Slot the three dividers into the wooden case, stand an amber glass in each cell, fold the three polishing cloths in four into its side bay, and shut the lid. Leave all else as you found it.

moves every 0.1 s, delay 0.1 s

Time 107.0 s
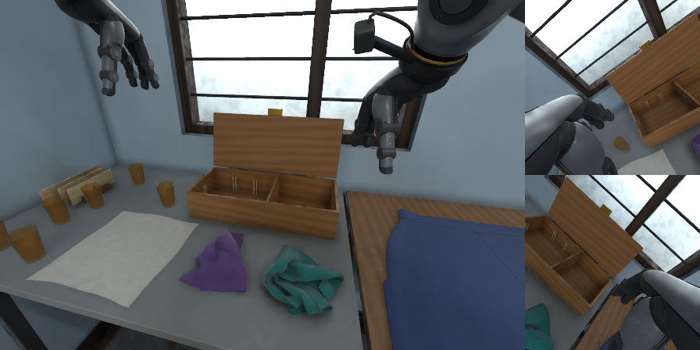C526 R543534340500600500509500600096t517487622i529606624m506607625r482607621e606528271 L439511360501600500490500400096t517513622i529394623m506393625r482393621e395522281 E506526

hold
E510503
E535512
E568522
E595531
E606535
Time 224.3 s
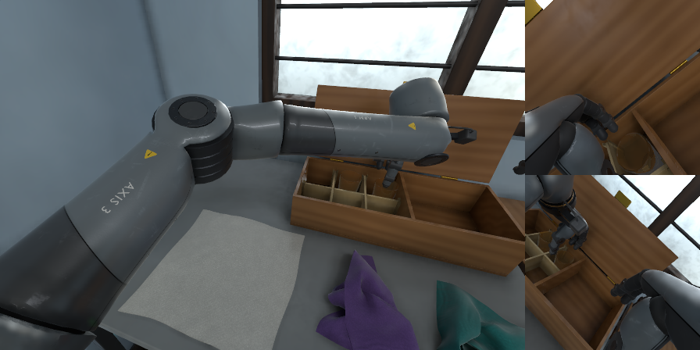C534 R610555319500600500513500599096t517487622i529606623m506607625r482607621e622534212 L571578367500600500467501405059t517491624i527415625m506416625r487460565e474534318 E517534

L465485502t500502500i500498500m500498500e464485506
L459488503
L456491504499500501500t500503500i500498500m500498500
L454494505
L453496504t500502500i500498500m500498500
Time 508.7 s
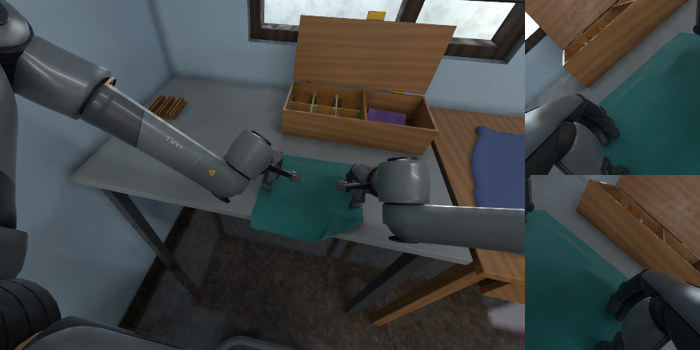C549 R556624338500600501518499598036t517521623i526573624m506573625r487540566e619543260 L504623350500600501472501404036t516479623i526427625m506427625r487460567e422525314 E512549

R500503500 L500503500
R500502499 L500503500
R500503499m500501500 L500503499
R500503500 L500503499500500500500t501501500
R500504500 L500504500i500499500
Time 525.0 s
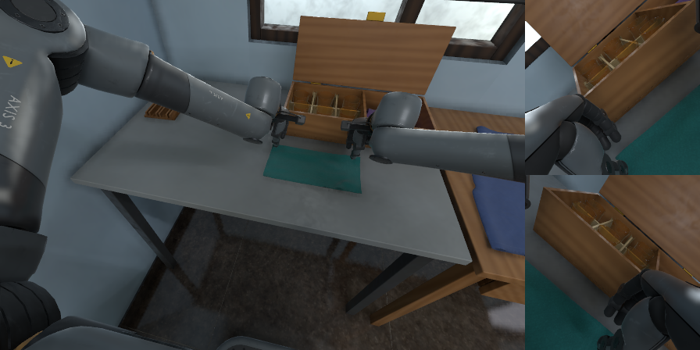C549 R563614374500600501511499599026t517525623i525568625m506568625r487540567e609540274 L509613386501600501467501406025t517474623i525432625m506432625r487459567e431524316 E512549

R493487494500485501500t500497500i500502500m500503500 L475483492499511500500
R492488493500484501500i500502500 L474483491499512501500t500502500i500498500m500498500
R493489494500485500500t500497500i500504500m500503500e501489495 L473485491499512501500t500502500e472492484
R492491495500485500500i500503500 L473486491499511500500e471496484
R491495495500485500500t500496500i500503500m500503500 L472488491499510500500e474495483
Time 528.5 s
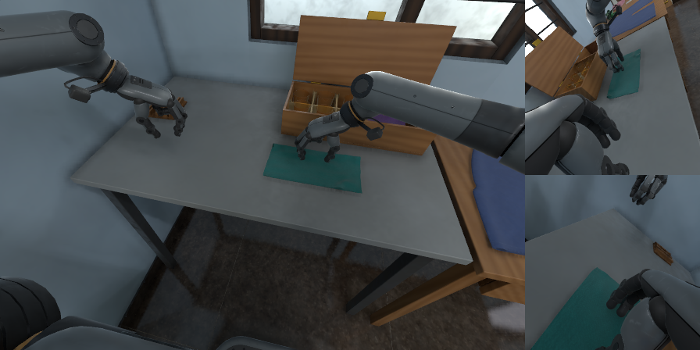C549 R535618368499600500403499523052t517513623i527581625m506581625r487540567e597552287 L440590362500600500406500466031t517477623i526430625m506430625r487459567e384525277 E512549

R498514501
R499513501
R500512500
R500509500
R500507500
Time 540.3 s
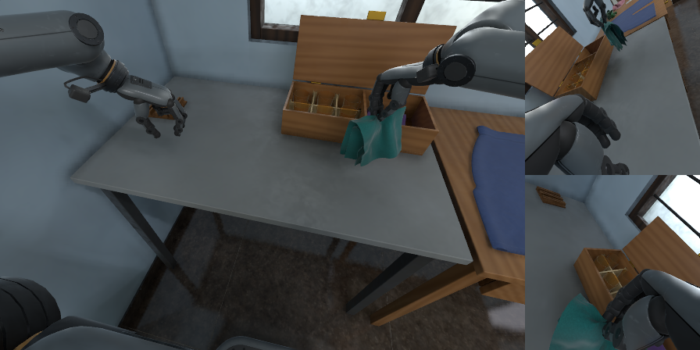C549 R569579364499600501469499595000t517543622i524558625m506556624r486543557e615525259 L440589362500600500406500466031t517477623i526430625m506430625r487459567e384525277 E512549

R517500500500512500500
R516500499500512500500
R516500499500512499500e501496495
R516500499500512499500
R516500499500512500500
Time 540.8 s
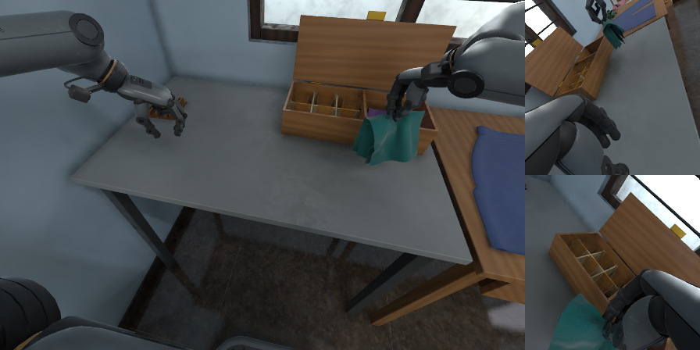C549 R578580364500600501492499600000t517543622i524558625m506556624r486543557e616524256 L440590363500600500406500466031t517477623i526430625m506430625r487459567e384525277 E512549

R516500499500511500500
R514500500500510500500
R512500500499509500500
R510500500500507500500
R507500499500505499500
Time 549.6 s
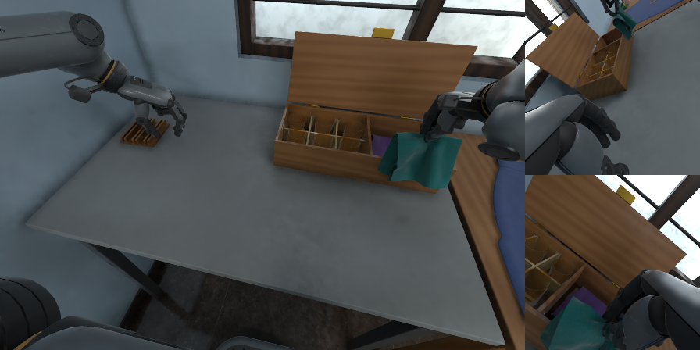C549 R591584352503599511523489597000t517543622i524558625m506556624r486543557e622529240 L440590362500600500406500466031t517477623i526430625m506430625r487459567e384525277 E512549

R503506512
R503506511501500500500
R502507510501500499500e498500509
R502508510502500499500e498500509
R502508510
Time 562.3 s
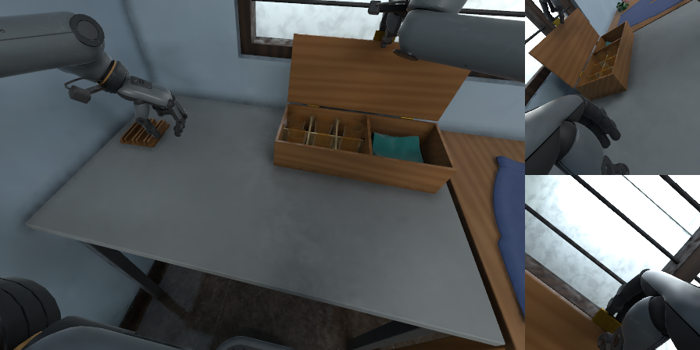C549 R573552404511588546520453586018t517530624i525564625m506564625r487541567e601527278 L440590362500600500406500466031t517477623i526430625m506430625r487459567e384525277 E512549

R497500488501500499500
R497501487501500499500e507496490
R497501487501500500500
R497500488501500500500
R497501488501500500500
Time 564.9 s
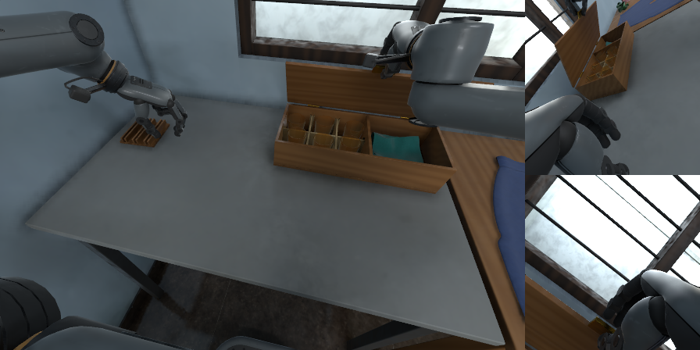C549 R567559378513582555519443580018t517529624i525564625m506564625r487541567e615529261 L440590363500600500406500466031t517477623i526430625m506430625r487459567e384525277 E512549

R497509488501500500500
R497509488501500500500
R498509488501500500500t500502500
R498510489502500499500
R497510489
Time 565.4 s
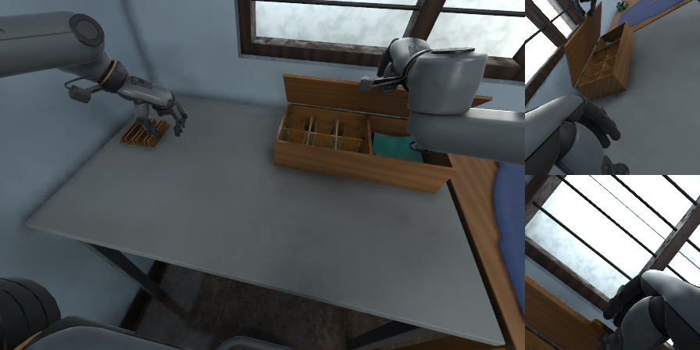C549 R565564371514581558519441578018t517529624i525564625m506564625r487541567e617531258 L440590362500600500406500466031t517477623i526430625m506430625r487459567e384525277 E512549

R498510489501500500500
R498511490501500500500t500502499
R498511490502500499500
R497512491
R498512491501500500500
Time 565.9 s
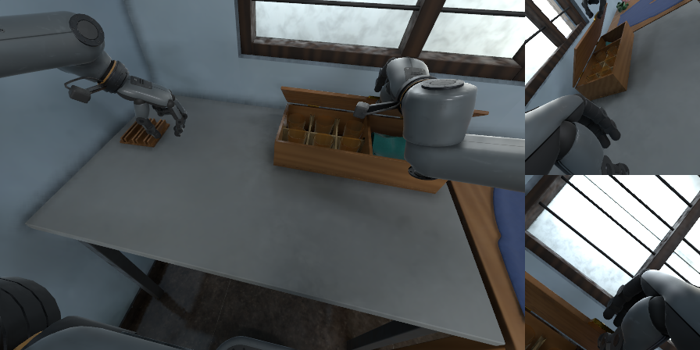C549 R564570366515578560518438576018t517530624i525564625m506564625r487541567e619534256 L440590362500600500406500466031t517477623i526430625m506430625r487459567e384525277 E512549

R498512491502500500500
R498512492
R498512492501500500500e501502499
R498513493501500500500t500502500
R498513493502500499500
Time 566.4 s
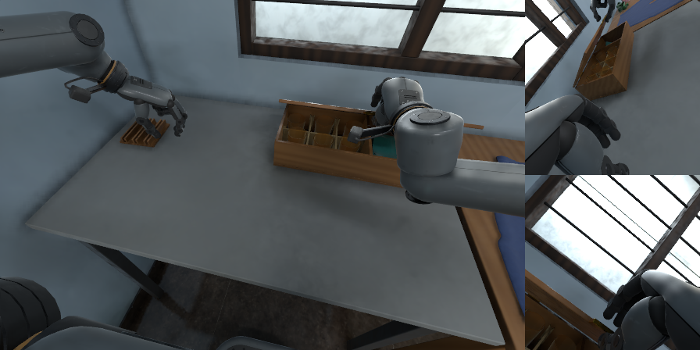C549 R563577361515577562518436575018t517529623i525564625m506564625r487541567e619537256 L440590362500600500406500466031t517477623i526430625m506430625r487459567e384525277 E512549

R499514493
R499513494502500500500
R499513495
R499513495501500500500
R499513495502500499500
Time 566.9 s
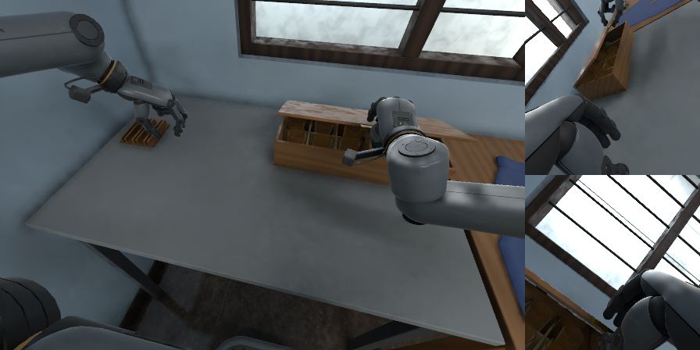C549 R562584358515575565517433573018t517530624i525564625m506564625r487541567e620541256 L440590362500600500406500466031t517477623i526430625m506430625r487459567e384525277 E512549

R499512496
R499511497501500500500
R500509498
R500506499e499500502
R500503499
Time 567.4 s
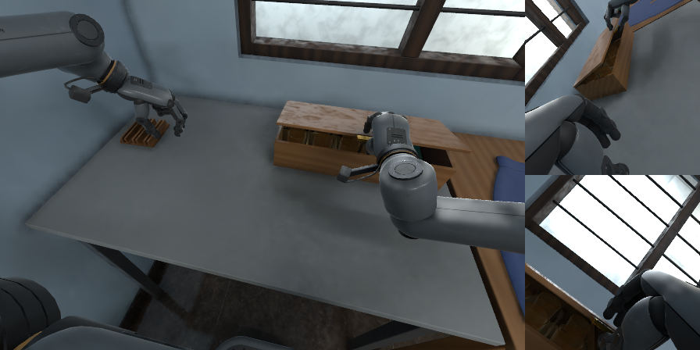C549 R562590356516573566517432571018t517529624i525564625m506564625r487541567e620544257 L440590362500600500406500466031t517477623i526430625m506430625r487459567e384525277 E512549

hold
R500500500
Rt501503499
hold
R500502500
R500505500501500500500t500502499
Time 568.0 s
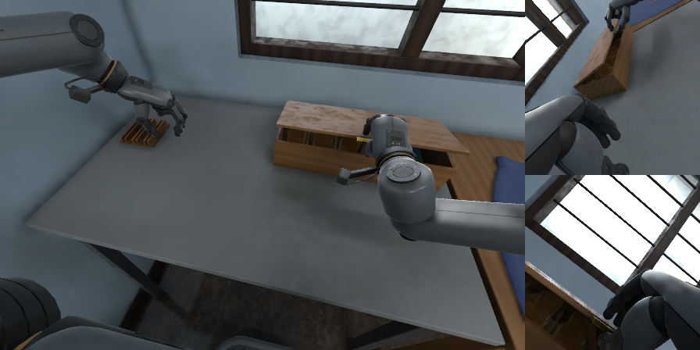C549 R562591356516573567517432571017t517530623i525564625m506564625r487541567e620544257 L440590362500600500406500466031t517477623i526430625m506430625r487459567e384525277 E512549

R500507499
R500508499501500499500
R499508499t500502500
R500508499501500500500
R500508499t500502500
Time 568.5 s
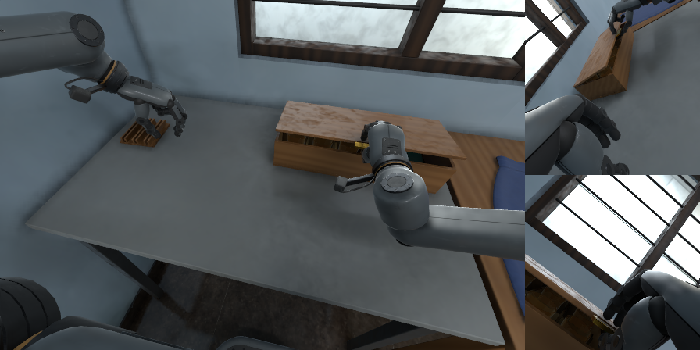C549 R561596355516571568516430570018t517530623i525564625m506564625r487541567e620547258 L440590362500600500406500466031t517477623i526430625m506430625r487459567e384525277 E512549

R500508500501500500500
R500507500
R500507499
R500506499501500500500
R500506500
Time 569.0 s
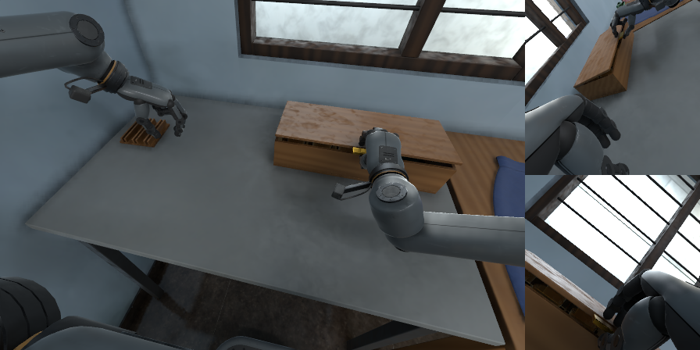C549 R561600355516570569516429568018t517529623i525564625m506564625r487541567e619550259 L440590362500600500406500466031t517477623i526430625m506430625r487459567e384525277 E512549

R500505500
R500504500
R500503500e498499502
R500503500501500500500e499498503
R500502500t501504500e498500502
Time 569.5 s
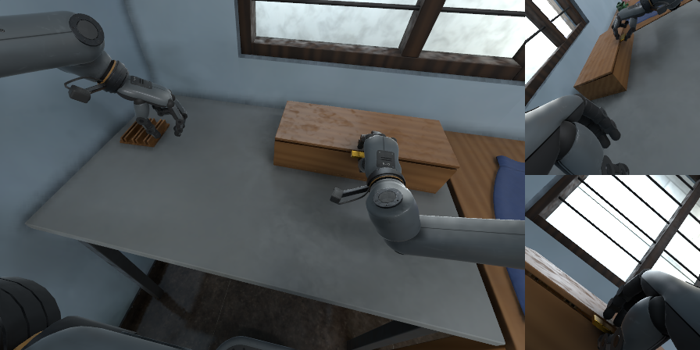C549 R561602355516569570516428568019t517528624i525564625m506564625r487541567e619550260 L440590362500600500406500466031t517477623i526430625m506430625r487459567e384525277 E512549

R500502500e501502500
Rm500499500e501500500
Rt501505499
hold
hold
R500500499t500504499i500502500m500501500 Lt500502500i500498500m500498500
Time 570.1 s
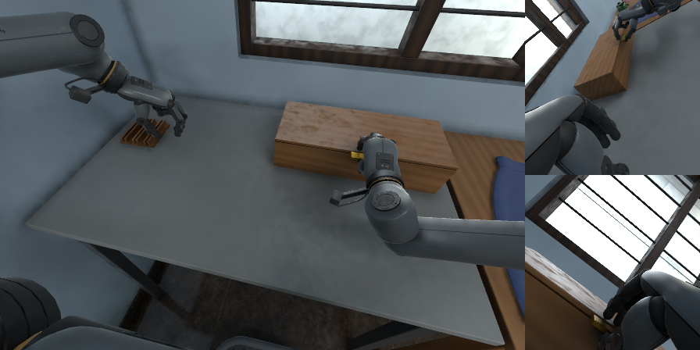C549 R561603355516569570516428567019t517528624i525564625m506564625r487541567e619551261 L440590363500600500406500466031t517477623i526430625m506430625r487459567e384525277 E512549

R500499498499500500500t500503498 Li500497500
R499499496t500497499i501507500m500507500 Lt500504500i500496500m500496500
R499498494499500500500t500501499i500501500m500502500 Lt500502500i500498500m500498500
R499497491497499501500t500495499i501506500m500506500 Lt500505500i500495500m500495500
R499496489495499501500i500502500m500501500 Lt500502500i500498500m500498500
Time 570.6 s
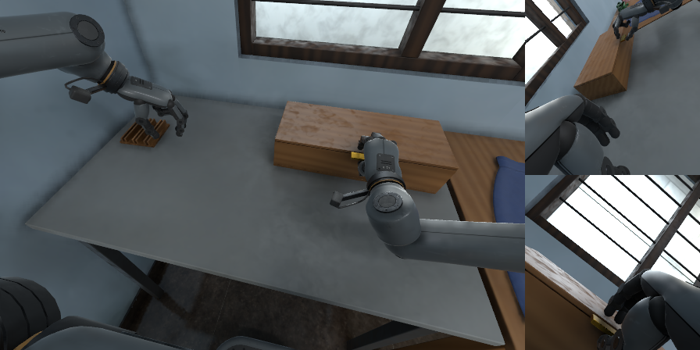C549 R561602352516571568516430569025t517528623i525568625m506569625r487541567e620550258 L440590362500600500406500466039t517481623i526425625m506425625r487459567e384525277 E512549

R499494487492498501500t500490500i501507500m500507500 Lt500507500i501493500m500493500
R500492485489497502500t500496501i500502500m500501500 Lt500502500i500499500m500498500
R501489484488495502500t500493501i501506500m500506500 Lt500507500i501494500m500494500
R502487484488493502500t500497501i500502500m500502500 Lt500502500i500499500m500499500
R503485486488492501500t500493501i501507500m500507500 Lt500507500i501493500m500494500
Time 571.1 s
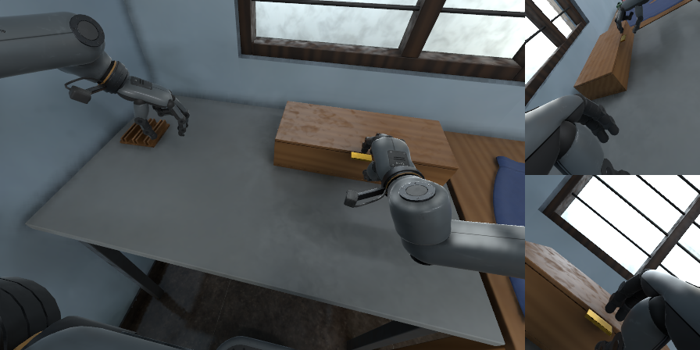C549 R561598344509584554512445583041t517518623i526576625m506576625r487541567e623541247 L440590362500600500406500466052t516488623i527419625m506419625r487459567e384525277 E512549

R505484487489491501500t500499500i500501500m500501500 Lt500502500i500499500m500499500
R505486490491492501500t500494500i501506500m500506500 Lt500507500i501494500m500494500
R504489493493493500500t500490500i501510500m500510500e499485480 Lt500509500i501491500m500491500
R503490494493494500500t500487500i501512500m500512500e496478485 Lm500491500
R503490494493495500500t500499500i500501500m500501500e494476487 Lt500502500i500498500m500498500
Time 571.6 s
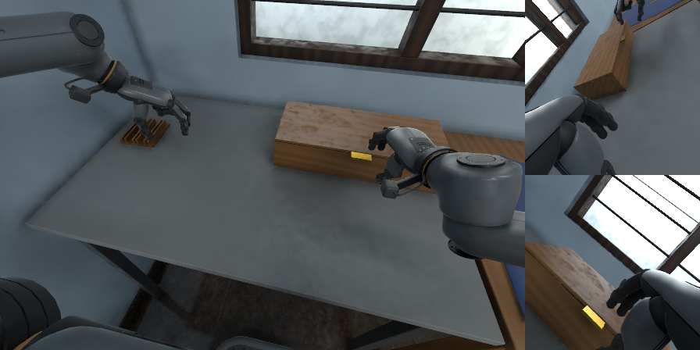C549 R563591338501592540500460592063t517507624i527587625m506587625r487541567e623530234 L440590362500600500406500466072t516497624i528409625m506409625r487459567e384525277 E512549

R504489494494495500500t500498500i500502500m500502500e494478486 Lt500504500i500496500m500496500
R505489494494495500500t500494500i501506500m500506500e494482487 Lt501505500i500495500m500495500
R505488494493494500500t500496500i500504500m500504500e495486486 Lt501503500i500497500m500497500
R507486494492493500500t500493499i501507499m500507499e497493484 Lt500506500i501495500m500494500
R509483493492492499500e499499483 Lt500503500i500497500m500497500
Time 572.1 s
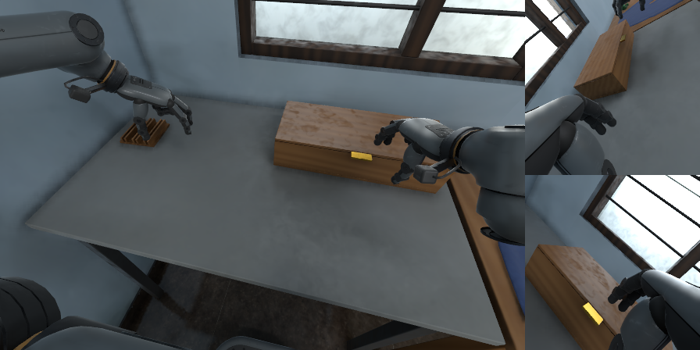C549 R566584334497596527489473596073t517502624i528592625m506592625r487541567e620522226 L440590362500600500406500466082t517502624i528404625m506404625r487459567e384525277 E512549

R509482490491491498500t500490500i501509500m500510500e500503485 Lt500507499i501493499m500492499
R508484490491490497500t500498500i500501500m500502500 Lt500503500i500497500m500497500
R507486491492491498500t500495500i500504500m500505500 Lt500506499i501495499m500493500
R507488493493493498500t500497500i500503500m500503500 Lt500501500i500499500m500499500
R505490495494494498500t500491498i501506500m500509500 Lt500504499i500497499m500495500
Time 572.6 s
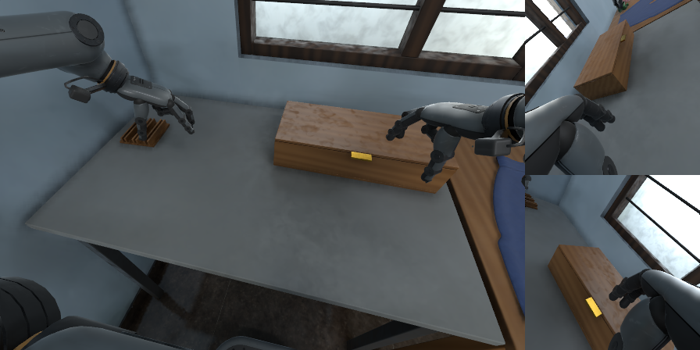C549 R570576329497599512473488595091t516493624i529601625m506601625r487541567e621523220 L440590362500600500406500466096t517510623i529396624m506396625r487459567e384525277 E512549

R504492496496496499500i501505499
R503496497 Lm500497500
R501498499499500500500
hold
R500500500 Li500499500
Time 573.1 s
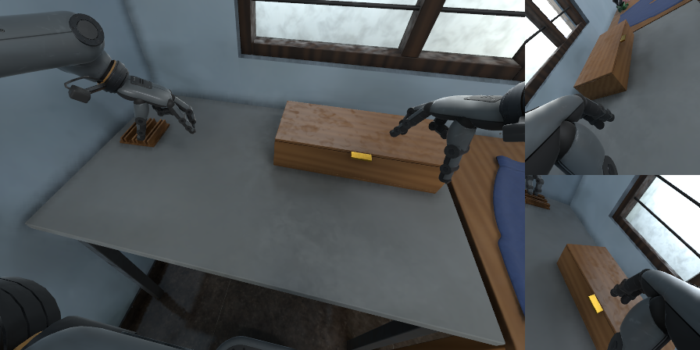C549 R571574328498600508469492595096t516487622i529606624m506607625r487541567e620523220 L440590362500600500406500466096t516513622i529394624m506393625r487459567e384525277 E512549

hold
hold
hold
hold
hold
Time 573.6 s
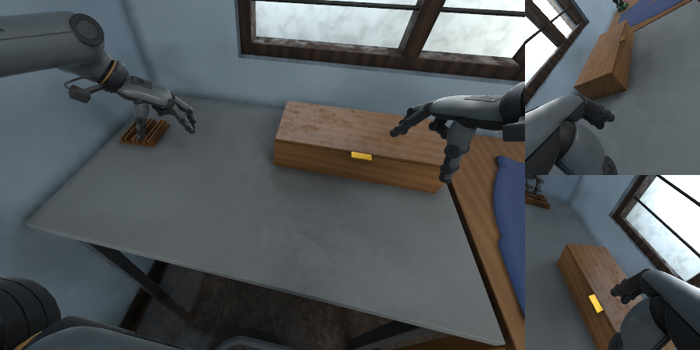C549 R571574328498600507469492595096t516487622i529606624m506607625r487541567e620523220 L440590362500600500406500466096t516513622i529395624m506393625r487459567e384525277 E512549

hold
hold
hold
hold
hold
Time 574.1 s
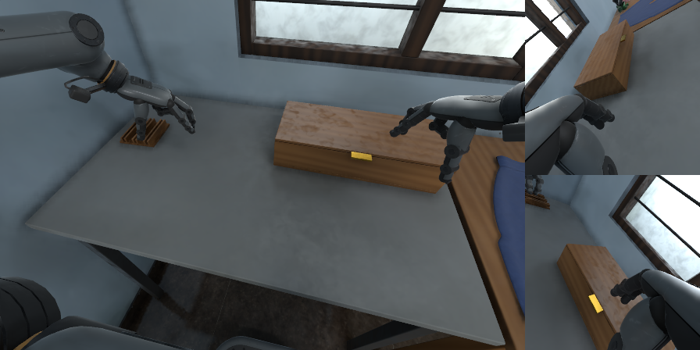C549 R571574328498600507469492595096t516487622i529606624m506607625r487541567e620523220 L440590362500600500406500466096t516513622i529395624m506393625r487459567e384525277 E512549

done
